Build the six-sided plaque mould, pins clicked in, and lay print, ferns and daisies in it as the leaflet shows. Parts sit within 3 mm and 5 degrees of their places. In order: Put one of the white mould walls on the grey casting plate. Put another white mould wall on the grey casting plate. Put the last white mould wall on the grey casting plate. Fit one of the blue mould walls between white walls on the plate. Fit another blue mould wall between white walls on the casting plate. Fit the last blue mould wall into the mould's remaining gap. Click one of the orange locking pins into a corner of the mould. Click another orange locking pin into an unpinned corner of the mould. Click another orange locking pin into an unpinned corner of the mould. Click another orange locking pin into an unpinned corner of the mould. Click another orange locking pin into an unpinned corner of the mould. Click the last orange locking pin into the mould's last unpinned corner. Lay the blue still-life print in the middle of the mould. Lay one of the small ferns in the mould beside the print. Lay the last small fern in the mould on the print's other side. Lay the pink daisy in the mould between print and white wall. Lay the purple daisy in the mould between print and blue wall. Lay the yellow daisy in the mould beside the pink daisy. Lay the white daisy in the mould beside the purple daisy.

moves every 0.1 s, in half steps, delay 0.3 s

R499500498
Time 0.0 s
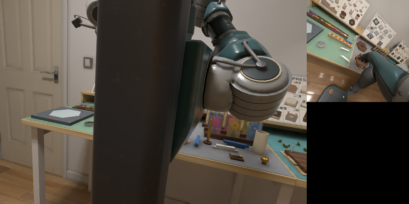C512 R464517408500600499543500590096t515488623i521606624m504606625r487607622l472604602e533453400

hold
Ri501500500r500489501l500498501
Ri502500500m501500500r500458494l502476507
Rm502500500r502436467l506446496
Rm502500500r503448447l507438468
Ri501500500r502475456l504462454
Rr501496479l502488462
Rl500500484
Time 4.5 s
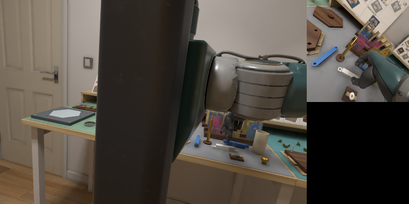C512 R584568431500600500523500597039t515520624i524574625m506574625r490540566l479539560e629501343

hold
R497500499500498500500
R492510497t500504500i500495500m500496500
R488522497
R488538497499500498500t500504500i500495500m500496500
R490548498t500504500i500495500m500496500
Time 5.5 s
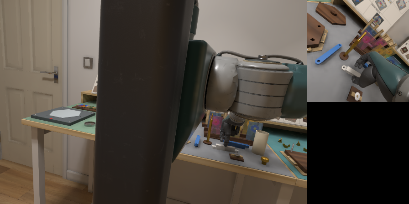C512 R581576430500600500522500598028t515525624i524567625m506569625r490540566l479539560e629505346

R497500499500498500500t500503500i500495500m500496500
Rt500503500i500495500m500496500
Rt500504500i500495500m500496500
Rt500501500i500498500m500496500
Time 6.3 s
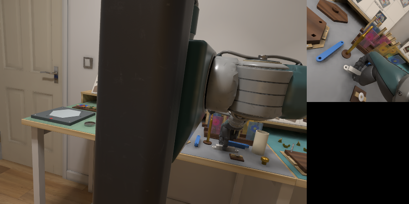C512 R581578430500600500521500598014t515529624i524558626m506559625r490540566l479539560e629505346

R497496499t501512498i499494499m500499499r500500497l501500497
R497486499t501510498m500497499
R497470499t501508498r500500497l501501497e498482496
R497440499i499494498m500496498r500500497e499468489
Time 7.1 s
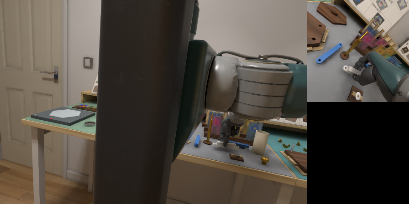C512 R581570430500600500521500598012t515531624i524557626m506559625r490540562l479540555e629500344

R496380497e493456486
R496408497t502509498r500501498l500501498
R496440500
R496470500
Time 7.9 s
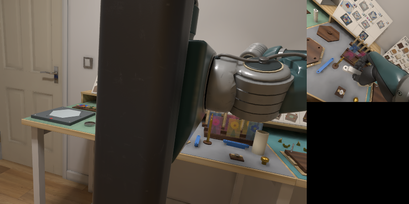C512 R581533430500600500521500598012t515531624i524557626m506559625r490542557l478541551e627487340

B501509505
B501520510
B502531516
B502541521
B503550526
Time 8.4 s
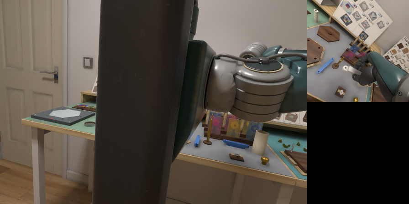C512 R579533431500600500520500598012t515531624i524557626m506559625r490543556l478541551e624487344

B502557529
R499498498 B502562532
B502566534
B503569536
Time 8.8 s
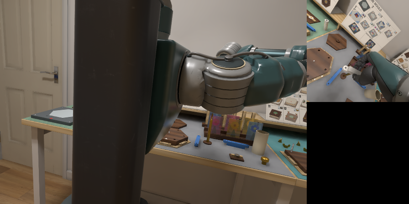C512 R552533447500600500513500599012t515531624i524557626m506559625r490543556l478541551e606487362

B503570536
B503569535
B502566534
B502562532
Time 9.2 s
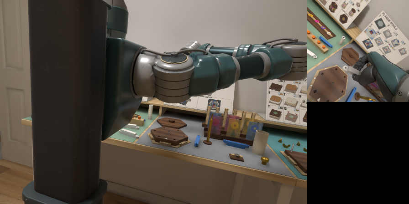C512 R520533463500600500504500600012t515531624i524557626m506559625r490543556l478541551e577487385

B502556529
B503549525
B503541521
B502531517
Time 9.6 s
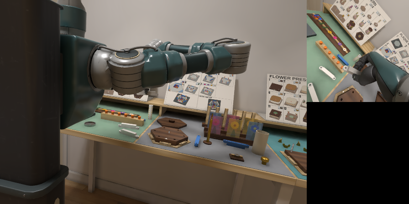C512 R479533477501600500493500600012t515531624i524557626m506559625r490543556l478541551e549487404

Rt503509498i498493498 B501521511
B500510505
hold
hold
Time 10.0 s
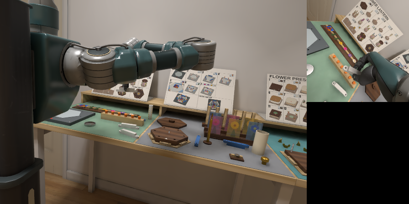C512 R461533483501600500488500599012t515531624i524557626m506559625r490543556l478541551e533487413

hold
hold
R491498500500500500500
R495498498
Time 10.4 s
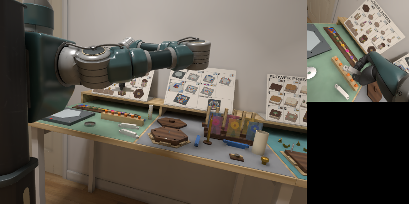C512 R460533483500600500488500599012t516530625i524557626m506558625r490543556l478541551e533487413

hold
hold
hold
R481498502500496500500
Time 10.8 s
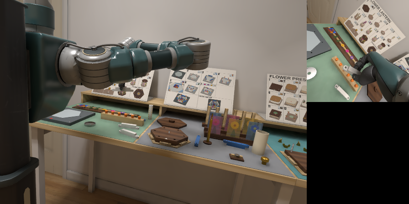C512 R459533483500600500488500599012t516530625i524557626m506558625r490543556l478541551e532487413

R458496509500492500500
R425492518500486500500
R399492526500480500500
R380494531502476499500t501509497m500499499e432468586
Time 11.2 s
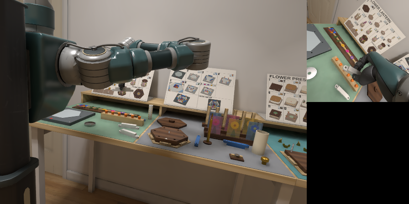C512 R456533484500600500485500599012t516530625i524557626m506558625r490543556l478541551e531486416

R374494534502476499500e422472586
R372496533500474500500e416484584
R372498533500474500500e412494580
R372500533500474500500e408498573
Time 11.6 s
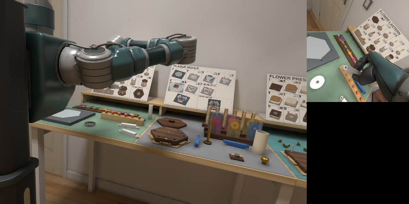C512 R433532490501600500470500595012t515531624i524557626m507559625r490543556l478541551e517480434

R373500532503474501500e404500564
R375504531503476501500e403506557
R380512531501476502500e404514550
R394538529501478502500
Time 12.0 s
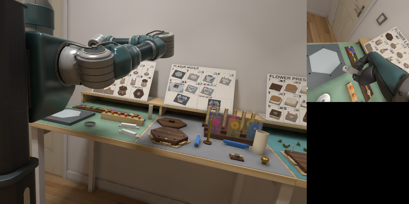C512 R409532497501600499454501589012t515531624i524557626m507559625r490543556l478541551e496478450

R410566525503482501500
R428590521503486501500t502508498m499497499
R437606517500488500500
R445610515500488500500
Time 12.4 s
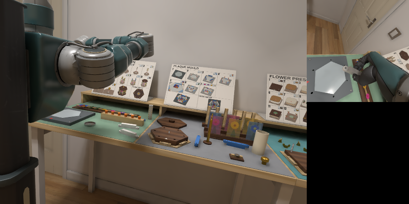C512 R386537503501600499440501580012t515531624i524557626m507559625r490543556l478541551e478483460

R451604514503490501500
R465578510503494501500
R480550505502496499500
R494522501
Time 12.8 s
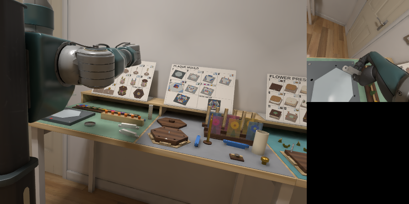C512 R372559507501600499433501574012t515530624i524556626m506559625r490543556l478541551e466497465

R500508500
R502500499501500502500
hold
hold
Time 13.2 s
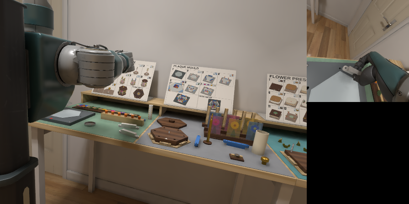C512 R368568508501600500431501572012t515530624i524556626m506559625r490543556l478541551e462501465

hold
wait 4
R492512493502506508500
R485522487501510515500
R488528488
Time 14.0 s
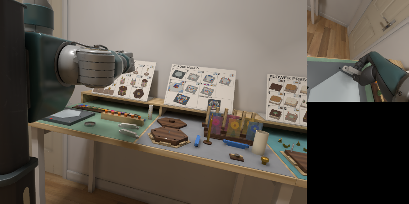C512 R368568508500600500431500572012t515530624i524556626m506559625r490543556l478541551e463501465

R496522495502502504500
R499518498
R501512497
R501508497
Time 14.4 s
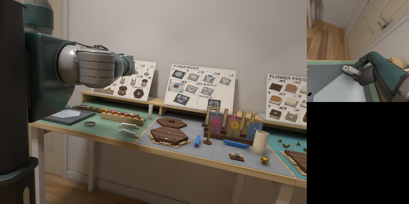C512 R366573507493600501434495575012t515530624i524556626m506559625r490543556l478541551e463505465

R502504495
R502502495
R504500494
hold
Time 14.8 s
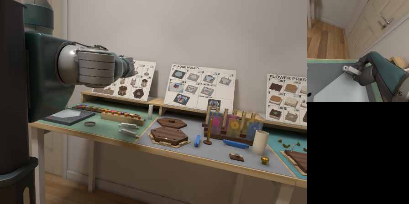C512 R367575507493600501434495575012t515530624i524556626m506559625r490543556l478541551e464507465

hold
hold
Rt501504500i500497499m500499500
Rt501500500i500499500m500499500
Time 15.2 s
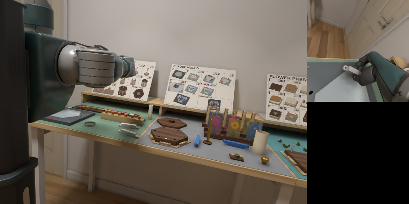C512 R367575506493600501434495575012t515531624i524557626m506559625r490543556l478541551e464506465

Rt500499500i500501500m500501500
R499502498t500498500i499502500m500502500
Rt500498500m500503500
R499500498t500497500i500503500m500503500
Rt500492500i500511499m500509500r500500503l500499502
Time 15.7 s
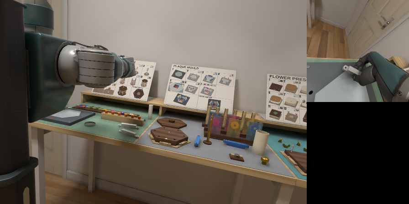C512 R367575506493600501434495575016t515529624i524559626m506561625r490543556l478541551e464506465

Rt500491500i500514499m500510500r500499504l501498505
Rt500494500i500511499m500509500r500498507l500499504
Rt500498500
Rr500501503l500500502
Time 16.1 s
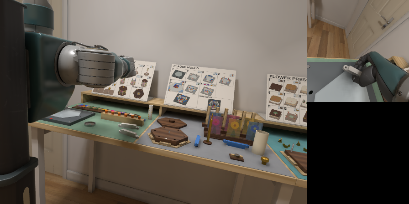C512 R367575506493600501434495575031t515522624i523568625m506568625r490542559l478540553e464507465

Rr500500502
Rr500500502
Rl500500502
R499498498
R499496498r500499501
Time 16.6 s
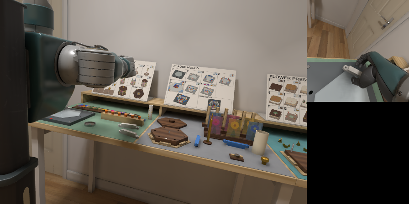C512 R367575506493600501434495575038t515520624i524573625m506573625r490541565l478540557e464507465

R499490498l501500501
R499478498
R499456498500502500500
R501430497l500499501
R509420491500512500500
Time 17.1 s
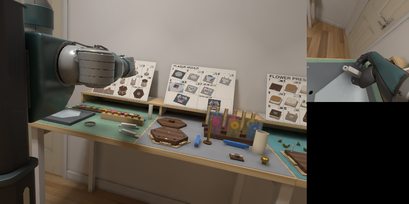C512 R367572506493600501435495575038t515520624i524573625m506573625r490540566l479540559e464505465

R523430487500526500500
R536454483500540500500
R549480481499554498500
R556494478499562498500
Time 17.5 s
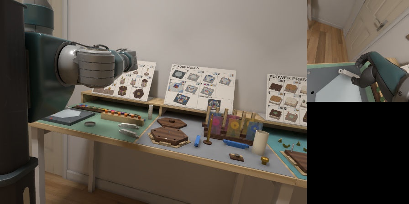C512 R369558505493600502442495581038t515520624i524573625m506573625r490540566l478539560e467496464

R558500477499566498500
R559500476499566498500
R558502477499566498500
R558502477496566497500
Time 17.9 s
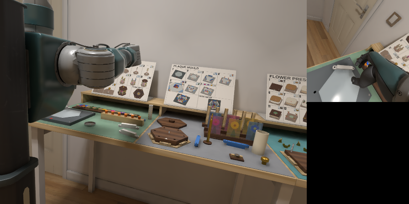C512 R382555501495600504487495599038t515520624i524573625m506573625r490540566l478539560e470491463

R558502477496566497500
R558500477499566498500
R559502476499566498500
R559502476497566499500e496496500
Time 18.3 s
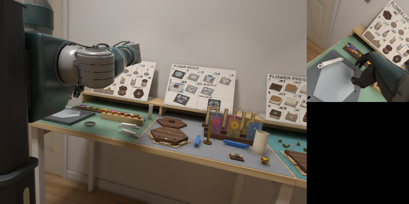C512 R394555497497600505528496596038t515520624i524573625m506573625r490540566l478539560e469490463

R558502477496566497500e494478496
R558500477496566497500e492464493
R558500477497566499500e492452488
R559500479498566501500e499458489
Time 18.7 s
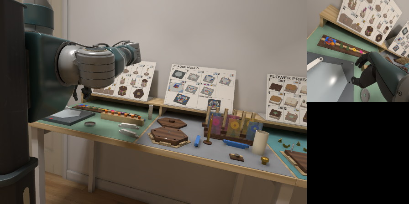C512 R407555493500600505569497573038t515520624i524573625m506573625r490540566l478539560e469488463

R558500477497566499500e502468490
R558500477497566499500e511476490
R559500479498566501500e523490491
R560500478498566501500
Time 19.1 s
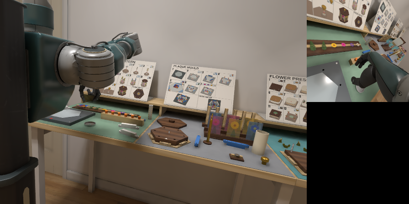C512 R421555487502600503596497527038t515520624i524573625m506573625r490540566l478539560e469479460

R560500478498566501500
R559500479498566501500e538498491
R558500477498564501500e524468482
R558498477498564501500e526460476
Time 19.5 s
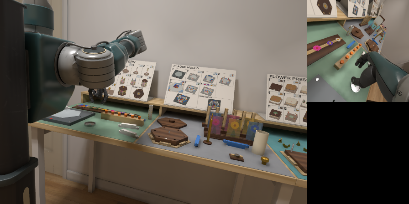C512 R432555484502600502599498485038t515520624i524573625m506573625r490540566l478539560e476479459

R556498478498566501500
R559500480498566501500
R561500480498564501500
R560500478501564502500
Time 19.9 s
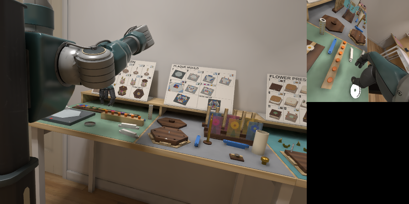C512 R445555479502600500581498441038t515520624i524573625m506573625r490540566l478539560e483473454

R558498477501564502500
R558498477500564500500
R558500477500566500500
R556504478500562500500
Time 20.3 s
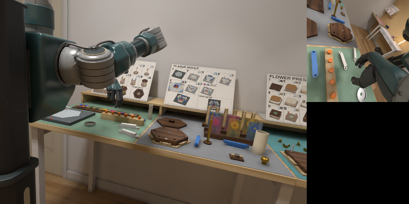C512 R458555475501600500545499411038t515520624i524573625m506573625r490540566l478539560e498475448

R552512479500558500500
R541532485501546502500e554536465
R528560489500530500500e541554483
R513568494500516500500e521552499
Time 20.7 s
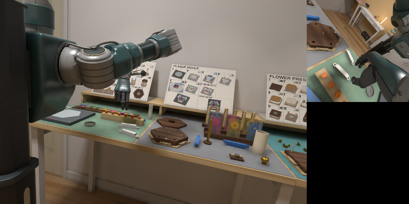C512 R471557470500600499497499400038t515520624i524573625m506573625r490540566l478539560e512478438

R501556497
R497532499
R498514496
hold
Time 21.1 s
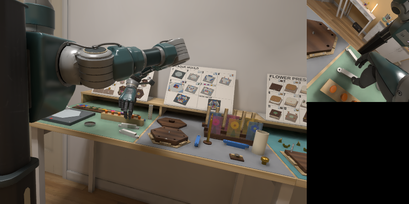C512 R474569469500600499486499401038t515520624i524573625m506573625r490540566l478539560e517487437

hold
hold
hold
hold
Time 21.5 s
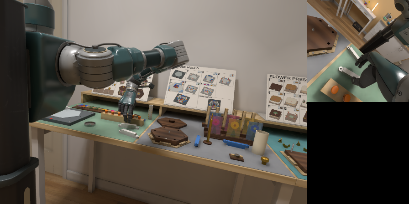C512 R474571469500600499486499401038t515520624i524573625m506573625r490540566l478539560e517488437

R496498500
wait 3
R500508500t500503500i500498500m501497500
R502518504t500505500i500496500m501495500e502520504
R503528505502502499500t500505500m500495500e504534505
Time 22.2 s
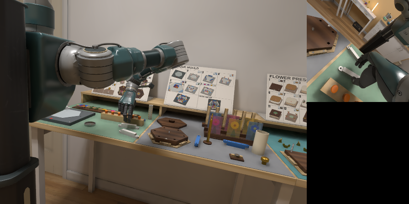C512 R474571469500600500486500401038t515520624i524573625m506573625r490540566l478539560e517488437

R502532504t500504500i500496500m500495500e503532505
R498528501t500504500i500496500m500495500e500520504
R497518499t500504500i500496500m500495500
R497508499t500504500i500496500m500495500
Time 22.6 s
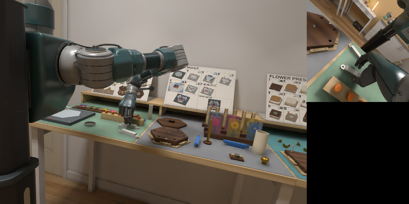C512 R474576471500600500485500401028t515525624i524569625m506568625r490540566l478539560e517493438

Rt500504500i500496500m500495500
Rt500504500i500496500m500495500
Rt499504500i500496500m500495500
Rt499500500i500496500m500499500
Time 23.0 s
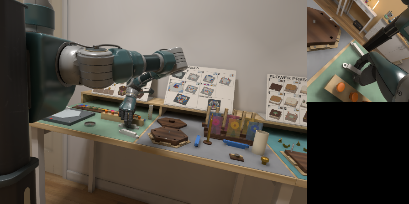C512 R474579471500600500486500401017t516530624i524563625m506561625r490540566l478539560e517494439

Ri500496500
Ri500496500
Rt500503499i500500499m500498499
R498496496t501508498i500499499m500496498r500501499l501500499
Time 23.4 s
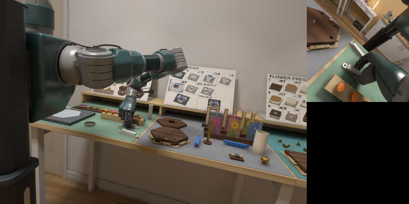C512 R474578471500600500486500401015t515530625i524560625m507560626r490540566l478539560e517494439

R498482496t501512497i499498499m499495498r500500497l501500497
R496460497t501510497i499496499
R486434498t500509498r500500497l501500497
R469420499t500508498m500495498r500500497l501501497
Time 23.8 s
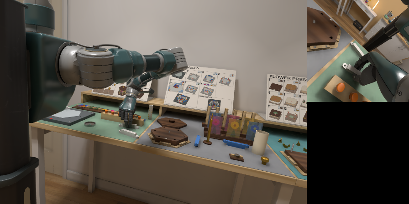C512 R474577470500600500486500401013t515532624i524560625m507559625r490540565l479539559e517494438

R435434498500502500500r500500497
R402460498500504500500
R377484499500504500500r500500497l500500498e438484552
R367496500500504500500
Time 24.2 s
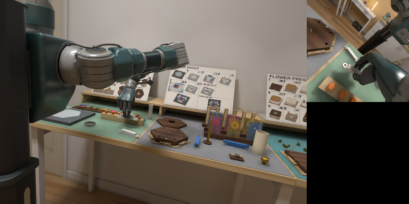C512 R465562470500600501485501401012t515532624i523560625m506559625r490540561l479540555e516488438

R362500500500506500500
R361500498498506501500r500501498l500501498
R361500498499506503500
R361500498501506502500
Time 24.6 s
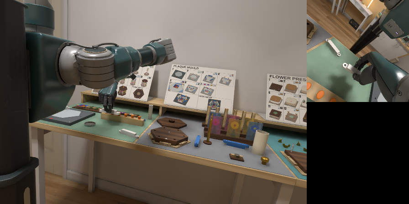C512 R441561471501600500482501402012t515532624i523559625m506559625r490540558l479540553e501485450

R361500498501506502500r499501499l500501499e397506540
R360500500501506502500
R360500500501506502500
R364502499501506502500r500502499
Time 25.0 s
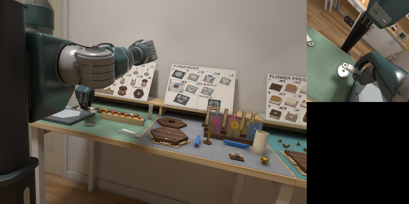C512 R409561471501600500477500403012t515532624i523559625m506559625r490541557l478541551e481487460

R381512497e406548516
R402524498501504502500e428572512
R440530500e455570508
R471528500e478554504
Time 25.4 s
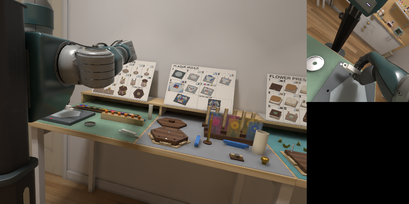C512 R382563470501600499474500403012t515532624i523559625m506559625r490543556l478541551e458492464

R493518499e496532502
hold
hold
hold
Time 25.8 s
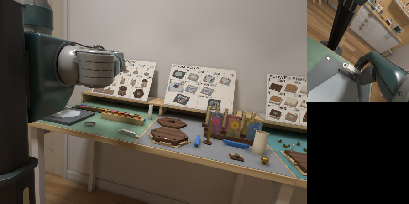C512 R376568471500600500473500404012t515532624i523559625m506559625r490543556l478541551e452503465

hold
hold
hold
R502500499
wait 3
R502510499499496498500
